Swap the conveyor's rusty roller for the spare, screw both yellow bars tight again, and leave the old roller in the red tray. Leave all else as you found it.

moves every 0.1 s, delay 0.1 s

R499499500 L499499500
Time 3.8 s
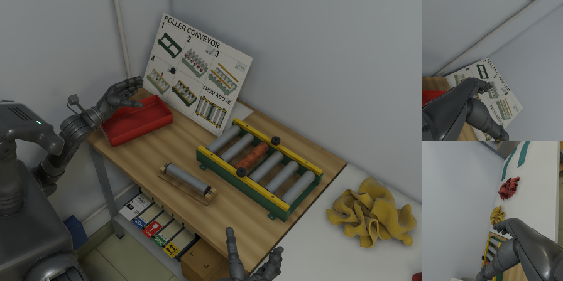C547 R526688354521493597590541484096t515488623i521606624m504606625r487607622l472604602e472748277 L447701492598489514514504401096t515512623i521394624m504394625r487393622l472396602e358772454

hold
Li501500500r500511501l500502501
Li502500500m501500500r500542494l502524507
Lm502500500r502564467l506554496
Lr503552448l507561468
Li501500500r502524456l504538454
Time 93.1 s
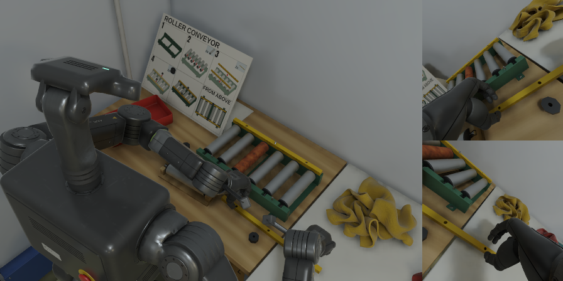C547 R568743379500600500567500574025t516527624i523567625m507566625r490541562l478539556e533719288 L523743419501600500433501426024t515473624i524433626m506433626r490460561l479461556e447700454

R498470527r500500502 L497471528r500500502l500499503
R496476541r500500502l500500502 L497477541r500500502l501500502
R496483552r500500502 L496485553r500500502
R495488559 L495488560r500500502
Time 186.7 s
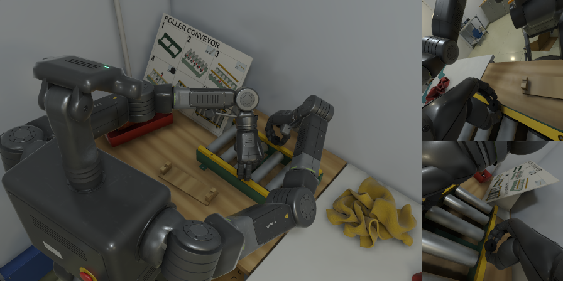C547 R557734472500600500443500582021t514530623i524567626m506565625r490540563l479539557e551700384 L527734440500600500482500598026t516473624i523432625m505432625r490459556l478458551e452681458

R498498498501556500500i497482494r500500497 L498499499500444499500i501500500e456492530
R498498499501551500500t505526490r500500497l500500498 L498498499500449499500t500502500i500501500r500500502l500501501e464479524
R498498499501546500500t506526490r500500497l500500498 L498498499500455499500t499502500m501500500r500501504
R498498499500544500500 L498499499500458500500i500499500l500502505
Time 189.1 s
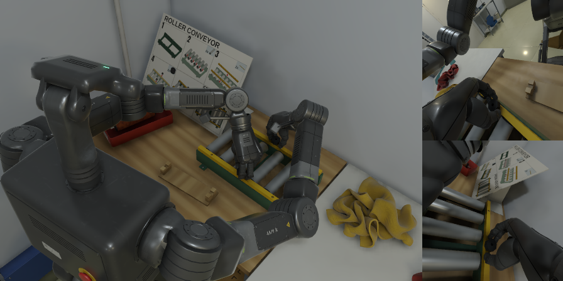C547 R557734472500600500449500586027t515526625i524568626m506567626r491540565l479539559e552704379 L527734440500600500475500597020t517470624i524435625m506434625r490459557l479459552e445684462

R499498499500469500500t500504499i499496499m500499499 L500498498500531500500t500492498i499504499m500504499l500500499
R499498498500488500500t501515495i498490497m500494497r500500499l500500498 L500498498500512500500t500501500i500499500m500499500r500500501l500500501
R499499498500514499500t502521493i498486497m500491496r500500497 L499499498501487500500t500501500i500499500l500500501
R499499498500534499500i498487496l500500497 L498499499501466500500t499501500i500498500m500498500e468507529
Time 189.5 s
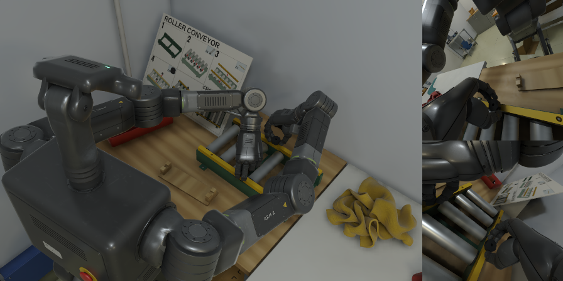C547 R557734473499600500423500564022t515530624i524567626m506565625r491540565l479540559e549694389 L527734440500600500508500600024t517472624i524433625m506433625r491459557l478459552e458681453

R498498498500548499500t503523491i498484495m500489495r499500497 L497499499500452501500t499501500i500498500m500497500
R498498499500554500500t504526490i497483494m499487494r499500497l501500498e498537471 L497499499500445500500t500501500i500498500
R498498499500557500500t505527489i497482494m499486494l501501498 L498499499499444500500
R499498499501554500500r500500497l501501498 L498498499499447499500i500501500m500501500e461492524
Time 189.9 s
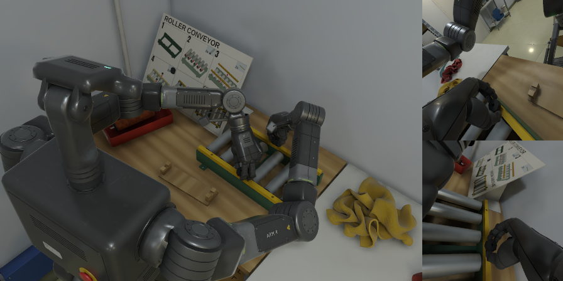C547 R557735472500600499473500596020t513531624i524566625m506565625r490540561l479540556e552706378 L527734440499600501449499586028t516474624i524431625m506430625r491459558l478459553e443684464

R499498499501548499500t506527489l500500498 L498497499500453499500
R499498499500544499500r500501497l500500498 L498498499500456499500t500501500i500501500m500501500l501500501
R499498500500544500500 L499499498499457500500t499502500i500499500r500500502l501501502e486498506
R499498500500544500500m500488495r500501498l500501498e479507518 L499500498499457500500i500499500e493519499
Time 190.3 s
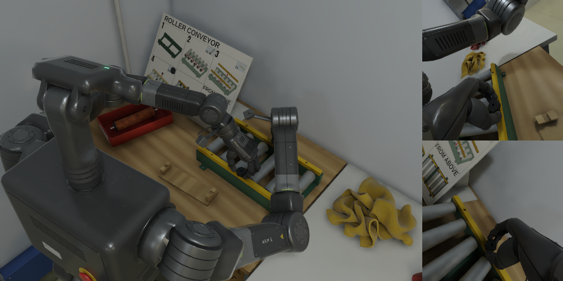C547 R557734472500600500535500594020t514531624i524567625m505564624r490541558l479540553e548714375 L526734440500600501409500541028t517474624i524432625m506431625r491459558l479459553e431679471

R498498500500547499500t505526490i497483495m500489496r500501498 L499500499500453500500t499496500r499501508l500501506e499535492
R498498500500551499500 L499499500501448500500
R499498500500548499500t503515495i499490497m500494497r500501500 L500498500500450499500
R499498500500531500500t501503499i500498499m500499499r500500501l500500501 L500498500500468499500t500499500i500501500m500501500r500499501
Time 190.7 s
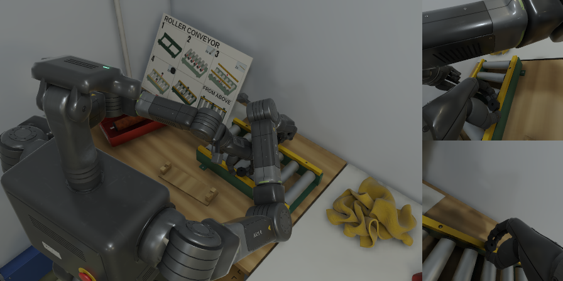C547 R557734472500600500587500549020t514530624i524566626m505564625r490542556l478541552e537715386 L526734439500600500404500473026t516471624i524431625m506430625r490460566l479461559e432689469

R500498500499506500500t500499500i500501500m500501500r500499501 L500499499500493500500t500491497i499506499m500506498r500499498l500500499
R500498500499478500500t500499500i500502500m500501500 L499499500501522501500t502479493i498511497m500511496r500500497l501500497
R500498499500459500500t501499500i500502500m500502500 L499500500501541501500t503472488i498515495m499515494r500500497e487485511
R500499499500451500500t500499500i500503500m500503500 L499499500500549500500t503473489i498514496r500500497l501499497
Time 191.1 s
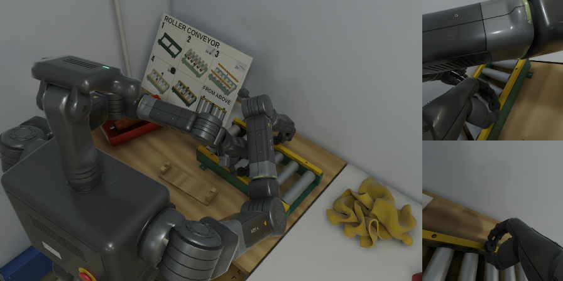C547 R557734472500600499584500555025t514527624i524568626m505565625r490541557l478541553e537715386 L526734439499600500402499479021t516469624i523433625m506432625r490460564l479461558e432689468

R500499499501451500500t500498500m500503500 L500498500500549499500t502473489i498514496r500500497
R500499499500451500500i500501500 L500498500499548499500r500500497l500500498
R500498499501452500500m500500499 L500498500500547499500r500500497l500500498
R500498499501453501500t500498500m501500500r500500502l501499502 L500498500500547500500t501474489l500500498
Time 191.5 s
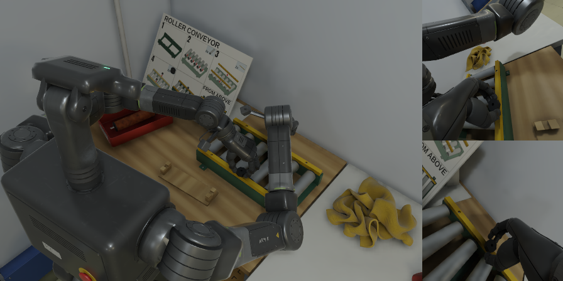C547 R557734472501600499535500594029t514525624i524571626m505569625r490541557l478541553e545715377 L526734440500600500409500541020t517469624i523433625m505433624r490460561l479460555e429685471

R500499499500450501500m501501501r500499504l501499504 L500499500500551500500i499514496m501513495r500499497l500499498
R500499499500446501500t501499500i499499500l500500503 L500499499500555500500
R500499500500444500500t501504501i499494500m500497501r500500507l500499505 L500499499500556500500e548493471
R500499500501446500500t501504500m500495500r500500505 L500499498500554500500t500474489r500499499l500499498e551482467
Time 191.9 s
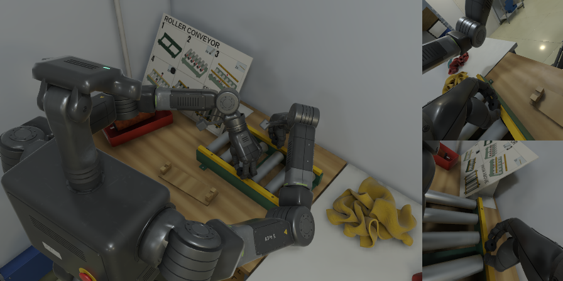C547 R557734472500600499470501595031t514524624i524570626m506569625r490540561l478540556e551709377 L527734440500600500453500588020t517469624i524434625m506433624r490459558l478459553e439687465

R499498500501450500500t500505500i500499500m500495500 L499498498500550500500t500476491i498512497m500512496
R498498499501464501500t500502499i500497499m500499499 L499498498500537500500t500489497i499505499m500505499l500500499
R498498498500481500500t501511497i499492498m500495498r500500499l501500499 L498498498500520500500t500501500i499500500m499500500r500501501l500501501
Rt502521493i499487496m500491495r500500497l501500497 L498499498i500499500m500499500
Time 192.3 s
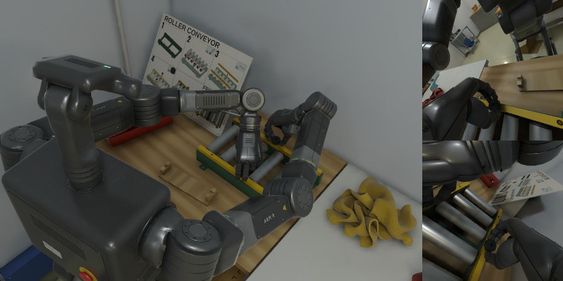C547 R557734473499600500423499564024t515528624i524568626m506566625r490540566l478539559e549696389 L527734440500600499508501600021t517470624i524433625m506433625r490458557l478459551e457681454

Rt502521493i498487496m500490496 Lt499501500i500498500m500498500
Rt503523492i498485496m500489495r500500497l501500497 Lt499501500i500498500m500497500
R499498498500500500500t504525491i498484496m499487495r500500497l501500498 Li500498500
Rt505527489i498483495m499487494l500500498 Li500500499m500500499
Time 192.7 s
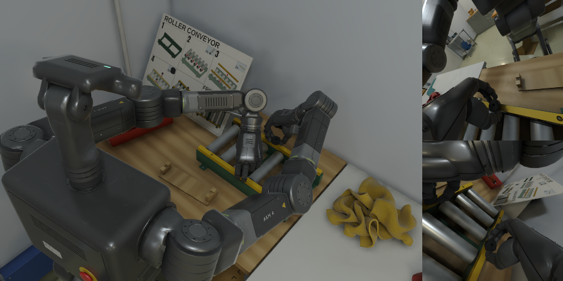C547 R557735472500600500422500562021t514530624i524567626m506565625r490540562l479539556e549695390 L527734440500600499511501599027t517473624i524431625m506431625r490459558l478459552e458681452

Rr500500497l500500498 Lt499499499m500502499
R499498499500505499500l500500498 L498499499501495500500i500501500m500502500
R499498499500521499500i497483494r500501497l500501498 L498499500501479500500e480502520
R498498499500538499500 L498499500500463500500
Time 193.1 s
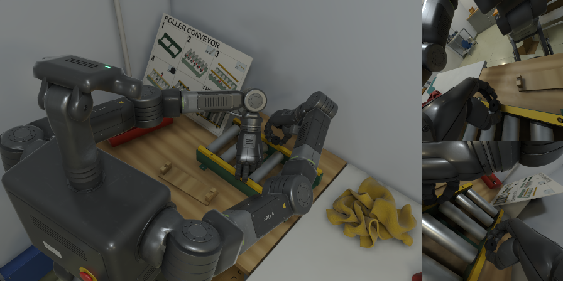C547 R558735472500600500424500565020t514531623i525567626m505564624r491540559l479539553e549695390 L527734440500600500506500600027t517473624i524431625m506432624r490459558l478459552e458681452

R498498498500550500500 L497498500500451500500
R498498498500556500500t505526490m500488495r499501499l500501499 L497498499500445499500
R498498499500556500500 L497498499500444499500e454494530
R498498499501552499500 L497498499499449499500t502498500
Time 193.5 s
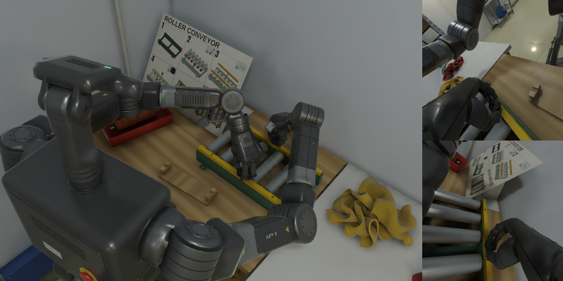C547 R557735472500600500477500597020t514531623i524567625m505564624r490541557l478541552e551707378 L527734440499600501446499584026t515473623i524432625m506432625r490459558l478459552e442683465

R498498500501547499500r500501499l500501499 L498498500499454499500t501499500e477478516
R498498500501545499500 L498499499499456499500
R498498500500544500500 L498499498500457500500e489494506
R498498500500544500500 L499499497500457500500t500502500i500499500m501500500r500500502l501501502e494517500
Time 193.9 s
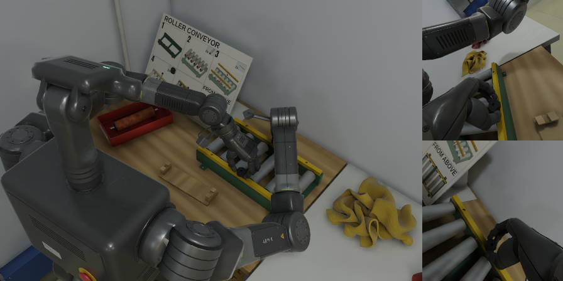C547 R557735472500600500537500593020t514531624i524567625m505564624r490542556l478542551e548713375 L526734440500600500408500538026t516472623i524432625m506432625r490459558l478459552e431676472

R498498500500547500500t507526490m500489496r500501499 L499500498500453500500t499503501i500504500m501499500r500500508l501502508e500541492
R499498501500554499500t506524491i497484495 L500499500500445499500e509544485
R499498501500547499500t503512496i499492498m500495498 L500498501500452499500t499502501
R499498501500528499500t499500500i500501500m500501500r500499501 L500498502500471499500t500499500i499500500
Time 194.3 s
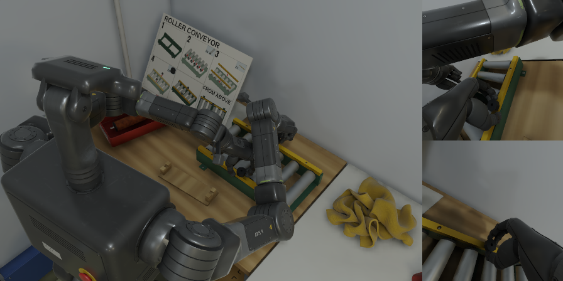C547 R557735472499600500585500552020t514530624i524567625m505563624r490543556l478542551e540715383 L526734439500600500403500477029t515475624i525434625m507429625r490460565l479461559e431687470

R499498500499498499500t499500500m500502500 L499499502501502500500t501487497i498505499m499507498r500500499l500499498
R499498500499471500500t500499500i500502500m500502500 L499500501501528500500t502475492i498511496m499512496r500500497l501500497
R500498499500455500500i500502500m500502500 L498500501500545501500t503472489i498515495m499514495l501500497e486483512
R500498499501451500500t500498500i500503500m500503500 L498499501500549500500t501475490r500500497l501499497
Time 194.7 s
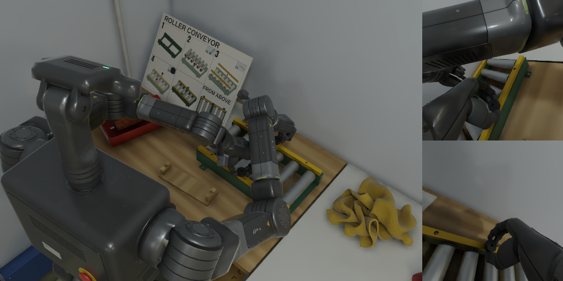C547 R557734472500600499581500559025t514527624i524568625m505566624r490542556l478542551e539714385 L526734439500600500401500483021t517470623i524435625m506433624r490459564l479461558e432689468

R500499499501451500500m500503500 L499498501500549500500t501475490i497515495m500514495r500500497l501500497
R500499499500453500500t499499499i500501500 L500498501500548499500l500500498
R500499499500453500500t500498500i500499500m501500500r500500501l500499501 L500498501499548499500r500500497l500500498
R499498500501453500500t501498500m501500500r500500503 L500498501499549499500
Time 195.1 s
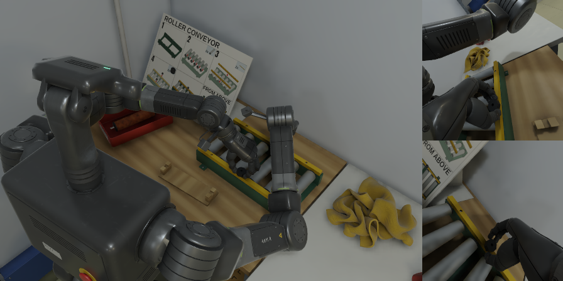C547 R557735472500600499530500595029t513526624i524571626m505569625r490542557l478542551e547714376 L526734439499600501410499544020t518469623i523435625m505433624r490460561l479461555e430685471

R500498500501449501500r500499504l501498505 L500499500499552500500t499475490m500513495r500499497l500499498
R500499500500444501500i499498500m500500501r500499509l501498508 L500499500500556500500
R500498500500445500500t501504501i499494500m500497501r500499507 L500499499499556499500e549488471
R499498500501448500500m500496501 L500498499499553499500t498475490r499499498l500499499
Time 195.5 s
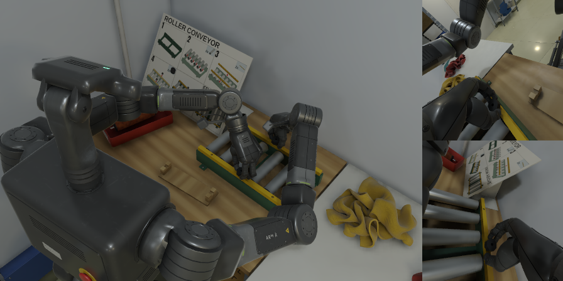C547 R557735472500600500464500593030t514524624i524569626m506569625r490540564l479539557e552707377 L526734440499600501458499591020t518469623i523435625m505433624r490459558l479460552e441687464

R499498500501454500500i500499500m500495500 L500498499499547499500t498481493i499511497m500509497r500499499e548480464
R499498499500469500500t500502499i500496499m500498499 L500498499500532500500t499493498i500504499m500503499r500499500
R498498498500488500500t501512496i499491497m500495497r500500498l500500499 L500498499500513500500t501500500i500499500m500499500r500501501l500501501
R499499498500513500500t502523492i498486496m500490495r500500497l500500497 L499498499500487500500t500501500i499499500m500499500r500501501
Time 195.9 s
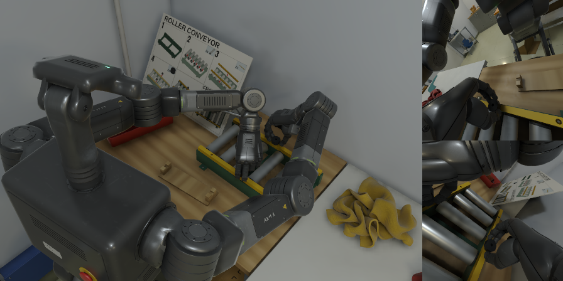C547 R557734473500600500423500563024t515528624i524568626m506566626r490540566l479539560e549695389 L527734440499600500509500600021t518470623i524434625m505433625r490458557l478459552e457681453

R499498498500534499500t503528489i498483494m500487494l501500497 L499499499500466499500t500501500i499498500m500498500
R499498498500548499500t504528489i498483494m500487494r500500497 L498499499500452499500t500501500i500498500m500498500e453509538
R498498498500556499500i498482494m499486494r500500497l501501498 L498499499500445499500i500499500
R498498498501557500500i497483495l501500498 L498498499500444500500m500501500e453493531
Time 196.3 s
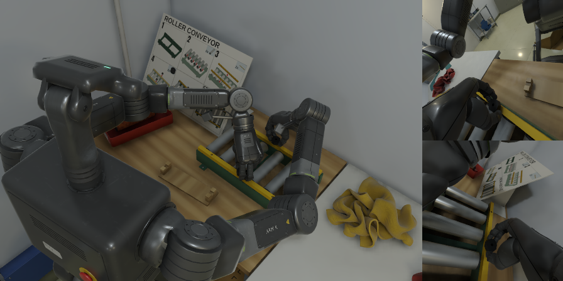C547 R557735472500600500456501590020t513531623i525566625m507565625r490540562l479539557e552703381 L527734440500600500466499594027t518473624i523431625m505431625r490459558l478460553e448683461

R498497499501553500500t507527490r500500497l500500498 L498497498499448499500i500501500
R498497499501548500500l500500498 L498498499500452499500t499502500r500500502l501500501e472479518
R498498500500546500500i497482494r500500497l500500498 L498499499500455499500i500501500
R498498500500544499500t507526490i497483494m500488495l500501498 L499499499499457500500t499502500i500500499l500500502e489491506
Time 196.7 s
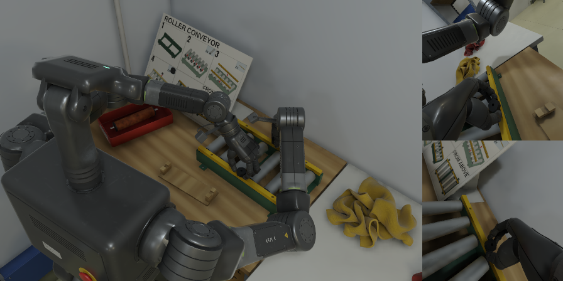C547 R557735472500600500521500598020t513531624i524567626m505564624r491540559l479540554e551711374 L526734440500600501415499553027t518473624i523432625m505432625r490459559l479460553e433679470

R498498500500543499500t506524491i497483495r499501498l500501498 L499499498499458500500i500500499r500500502e493513501
R498498500501546499500i497484495m500489496 L499500498499455500500t498497501i500504501m501504501r500501507l500501506e498537494
R498498500500554499500t506523491m500490496l500501499 L499499499500447500500i500502501e507545487
R498498501500550499500t503513496i499491498m500494498 L500498500500450499500i500503500m501499500
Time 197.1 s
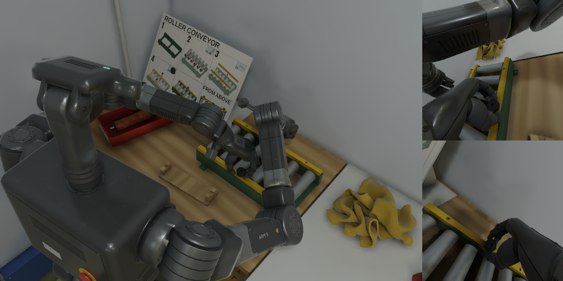C547 R557735472500600500572500570020t514530624i524566626m506564624r490541557l479541552e545714379 L526734439499600499400499499026t516474624i523433625m506432626r491460564l478461557e430682471

R499498501500532499500t500501500i500499500m500499500l500500501 L499499501501467499500t500498499m500503498
R499498500500504499500t499500500i500501500m500501500r501499500l500499501 L499499501501495500500t501490497i500506498m500508497r500499498l500500499
R499498500500476500500t501499500i500502500m500502500 L498499501501523501500t502480493i499511497m499513496r500500497l501500497
R499498499500458500500t501499500i500503500m500502500 L498499501500542501500t502477492i498513496m499514495e486484511
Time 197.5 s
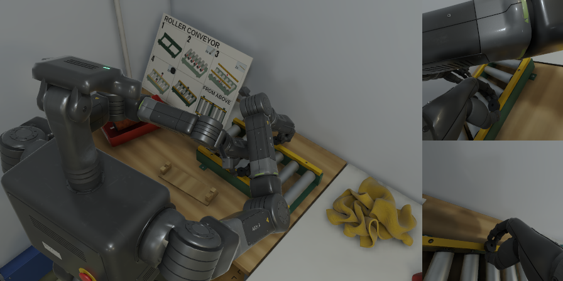C547 R557735472500600499590500544023t513528624i524567626m506565625r490540557l478540552e538713387 L527734439500600500405500468022t516470624i524435625m507432625r490460565l479461559e433690468

R500498499501451500500t501498500i500503500m500503500 L498499501500549500500t501476491i498513496m499514495r500500497l501499497
R500498499501451500500t500498500m500503500 L499499501500549499500t500474489i498515495m500515494r500500497l501500497
R500499499501452500500t499498499i500501500m500503499 L499499501500548499500
R500498500501453500500m500501500r500500501l501500501 L500498501499548500500r499500497l500500498
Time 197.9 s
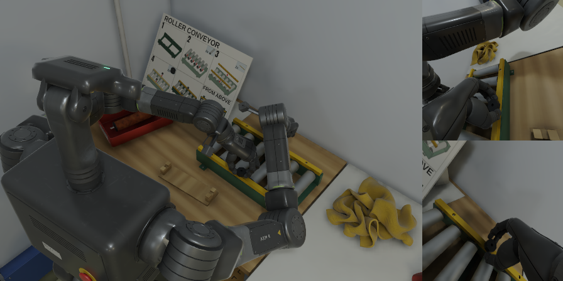C547 R557735472500600499547500588029t514526624i524571626m506568625r491540557l478540552e546714378 L526734439500600501404499527019t517469623i524436625m506433625r491460562l479461555e429685471

R500498500500453500500t500499500r499500503l500500503 L500498501499548500500l500500498
R500498500500450501500t501499501i499499500r500499504l500499503 L500499501499551500500t499474490r500500497
R500499500500446501500m500500501r499501505 L500499501500555499500r500499497l500499498
R500499500501444501500t501504500i499493499m501496500r500501506l501499505 L500499500500557499500e549491471
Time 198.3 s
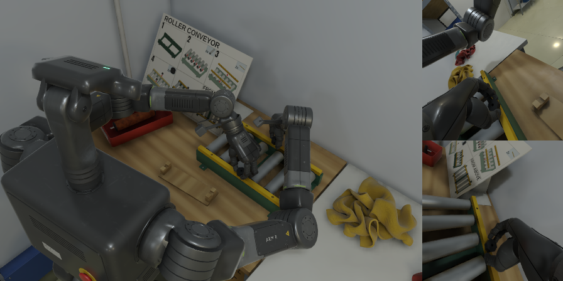C547 R557735472500600499485501599031t514524624i524570626m506569625r490539561l478540555e552709375 L526734440499600500439499579019t517469623i524436625m506433625r490460559l479461553e436687467

R499498500501447500500t500505500i500494500 L500499499499554500500e551481467
R499498500501452500500t500505500i500499500m500495500r500500503 L500498499499548500500t499477491i498512496m499512495r500499499
R499498499500466500500t500504500m500501500 L500498499500534500500t499490497i499505499m500505498
Rt501508498i499493498m500496498r500500499l500500499 Lt500501500i500499500m500499500r500501500
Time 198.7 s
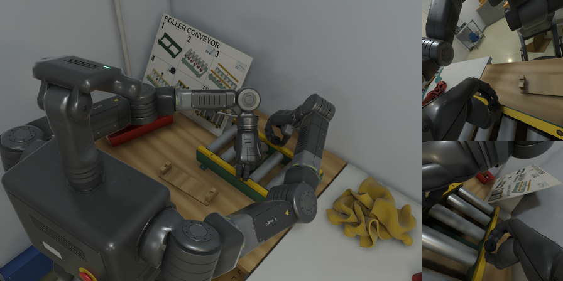C547 R558734473499600500425500566024t515528625i524569626m506566626r490540566l479539560e550695388 L527734440500600499506501600020t517470624i524436625m506434625r490459557l479460552e457681454

R498499498500509499500t502519494i499486496m500490496r500500497l500500498 L500498499501492500500i500499500r500501501
R498499498500531499500t503528488i498481494m499485493l501500497 L499499499500470500500t500501500i500498500m500498500e471506525
R498498498500546499500m499486494r500500497 L498499500500455499500t499501500i500498500m500498500
R498498498500553500500t505528489i497482494m499485494r500500497l501501497e500537468 L498499499500446499500t500502500i500498500m500497500
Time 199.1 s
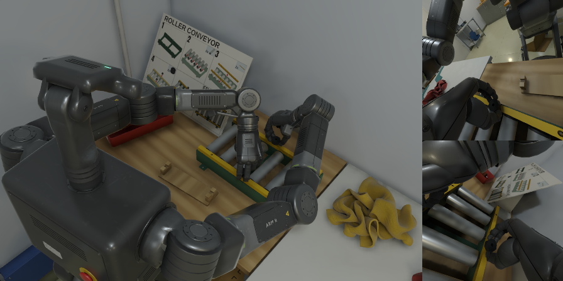C547 R557735472500600500439500579020t513531623i524567625m506565625r490540563l479539557e551698385 L527734440499600500486500599025t517472624i525433625m506431625r490460557l479460552e453682456

R498498499501557500500t506527489r500500497 L498498499500443499500i500498500m500498500e452497532
R498498499501555500500t507527489r500500497l500500498 L498498499499447499500m500501500e461486526
R498498499501550499500r500500497l500500498 L498498499499452499500t500502500i499500500m500501500r500500501l500500501
R498498499501546499500t507526490i497483495m500487495l500500498 L498499499499455500500t499502500i499500500r500500502l500501504
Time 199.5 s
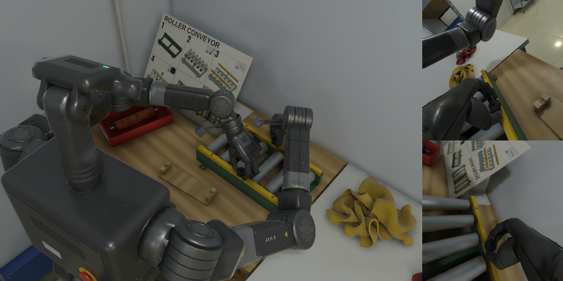C547 R557735472500600500504500600020t513531624i524566625m506564625r490540560l479539554e551710375 L527734440500600501426499567028t517474624i525431625m506430625r490460558l479460552e436681469

R498498500500544499500t506525490r500501497l500501498 L499498498499456500500t498502500r500499504l500501503e487489507
R499498500500544500500t506524491i498484495 L499498498500458500500r500500504e492508502
R498498500500545500500t505523491m500488495l500501499 L499500498500456500500t498497500i500503500m500504500r500500506l501500505e498531495
R498498500501552499500t505522492i498485496m500489496r499501499l500501499 L499500499500448500500i500504500m500505500e505545488
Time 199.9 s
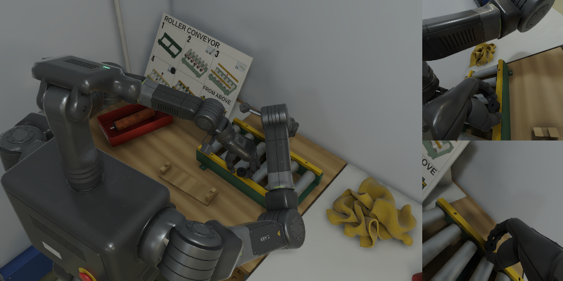C547 R557735472500600499557501582020t514530624i524566626m506564625r490541557l479540552e546714377 L526734439499600500402499518030t516476624i524431625m506430625r490460562l478461555e430677472

R498498500500553499500t503515496i498490498m499493498r500501499 L500498500500447499500t499496500i500504500m500501500l500500504
R498498500500536499500t501504499i499498499m499498499r500500501l500499500 L499498501501463499500t500497500i500504500m500500499
R499498500500517499500t500499500i500501500m500501500r500499501l500499501 L499498501501483500500t500497500i499500500m500500499
R499498500i500502500m500502500 Lt500499500i499502500m500503499
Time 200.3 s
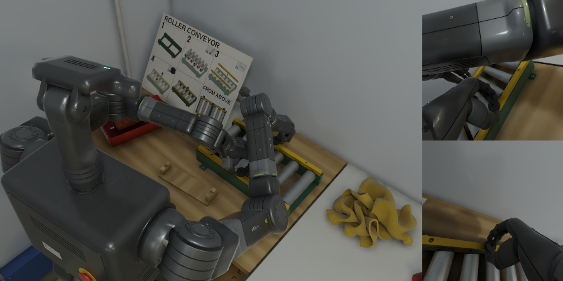C547 R557735472500600499592500539023t514528624i524567626m506565625r490541557l478540552e537713388 L526734439500600500407500462024t515471624i524434626m506430625r490460566l479461560e433690468

Rt500499500i500502500m500502500 Lt501488497i498508498m500509498r500500498l500500498
Rt501498500i500503500m500502500 Lt503477492i498514496m499514495r500500497l501500497
Rt501497500i500504500m500503500 Lt503472489i498516494m499516494
Ri500502500 L498499501r500500497l501499497
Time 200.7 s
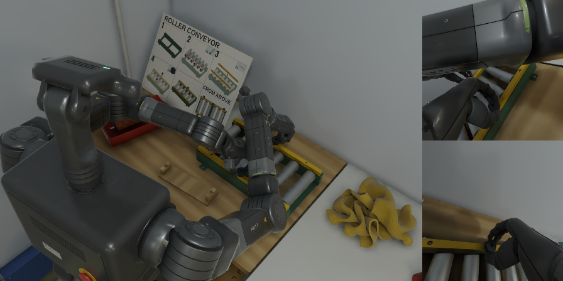C547 R557735472500600500592500539027t514526624i524569626m506567625r490541558l478540552e536713388 L527734439500600500408500462021t515470624i524435626m506433625r491460563l479461558e434690467

Rt500498500r500500502l501500502 Lt502472489i497516495m500516494r500500497
R499499499500495500500t500499500i499499500m500501500l501498503 L498499501500505500500i497515495l500500498
R499499499500477500500r500501504l501499505 L498499501500522500500r499500497l500500498
R499499499500460500500r500500504 L498500501500540500500e485487511
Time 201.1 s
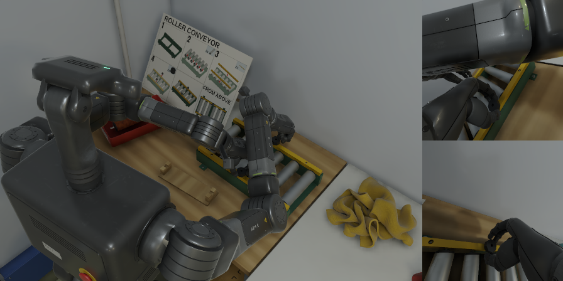C547 R557735472500600499588500547031t514524624i524570626m506569625r490541560l479539555e538714386 L527734439500600500405500470020t516469624i524436625m507433625r490460560l479460555e432689468

R500499499500451500500r500500504 L498500501500549500500t501473489m499515494r500499497l500499498
R500498499501451500500l500500502 L499499501500550500500
R500498499501452500500t501500500r500500502l500500502 L499499501500548500500t501474490i498515495r500499498l500499498
R499498499501453501500r500500502 L499499501499548499500
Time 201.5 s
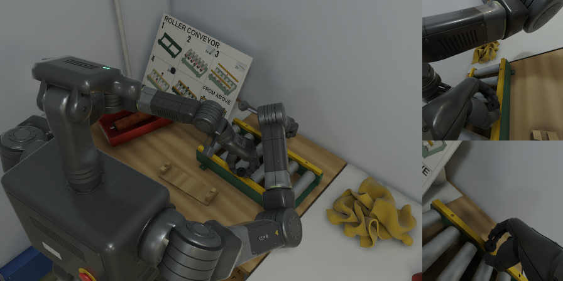C547 R557735472501600500550500587031t514524624i523570626m506569625r490541564l479539558e545715378 L526734439499600501403499525020t516469624i524436625m507433625r490459557l479459553e429685471

R499499500500453501500 L500499501499547499500
R500499500500451501500 L500499501499550499500t500475491i498514496m499514495r500499499l500499499
R500499500500446500500 L500499501500555500500t500476491
R501498500501444500500t500504500i500494499m500496500 L500499500499557500500t500477491i497513496m499513495r500498499
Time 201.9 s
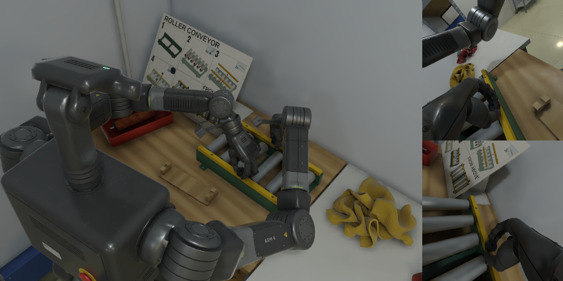C547 R557735472500600499489501599031t515524624i523570626m506569625r490541565l479539559e551710375 L526734440500600500436499577020t516469624i525436626m506433625r490458556l478458551e435687468

R499498501501446500500m500495500 L500499499499555500500t499478492i497512496e551483468
R499498500501450500500t500504500i500499500m500495500 L500499499499550499500t499480493i498511496m500511496
R498498499500463500500t500504500m501500500 L500499499500538499500t499490497i500505498m500505498
R499498498500480500500t500505499i500496499m500497499 L500499499500521499500t500499500i501500500m500499500r500501500
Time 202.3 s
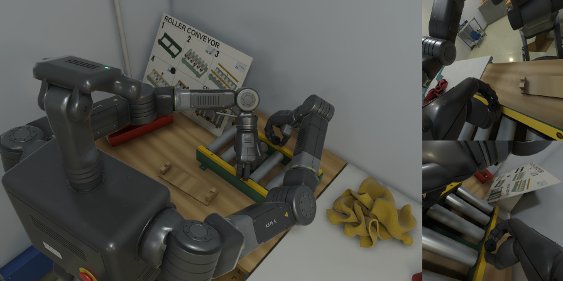C547 R557735473500600500429500570025t515528624i524569626m506565626r490541565l479539559e551699385 L527734440500600500499500600020t516470624i524436625m506433625r490457556l478458551e453683457

R499499498500504500500t501515495i499489497m500492496r500500498l500501498 L500499499500497500500t500501500i500499500m500499500e499497500
R498499498500527500500t503524491i498484495m499486494r500500497l501500497 L499499499500474500500t500501500i500498500m500498500e475504522
R498498498500543500500t503527489i498483495m499485493l501501497 L498499499500457500500t499501500i500498500m500498500
R498498498500553499500t505527490m499484494r500500497l501501498 L498499499500448499500t500503500i499497500m500497500
